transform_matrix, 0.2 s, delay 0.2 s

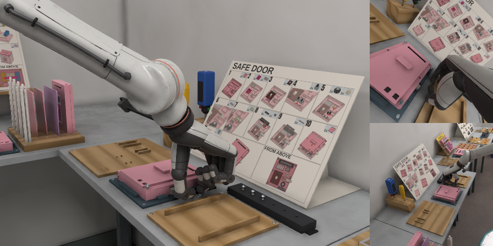R 269 -559 -1, 0 1 -100, 67 -74 -1, 2, tips 24 50 155, 25 84 157, 9 62 105, -14 57 94, -30 56 85. Base. Camera -509 -517 362, 97 -2 -25, -2 -100 1
matrix: 0.739 0.673 0.002 0.269 0.673 -0.739 0.012 -0.559 0.010 -0.008 -1.000 -0.001; gripper: 0.002; thumb: 0.024 0.050 0.155; index: 0.025 0.084 0.157; middle: 0.009 0.062 0.105; ring: -0.014 0.057 0.094; little: -0.030 0.056 0.085
base: 0.000 0.000 0.000

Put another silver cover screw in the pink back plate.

matrix: 0.740 0.673 0.002 0.274 0.673 -0.740 0.012 -0.564 0.010 -0.008 -1.000 0.009; gripper: 0.003; thumb: 0.025 0.049 0.155; index: 0.026 0.084 0.156; middle: 0.009 0.061 0.106; ring: -0.015 0.057 0.094
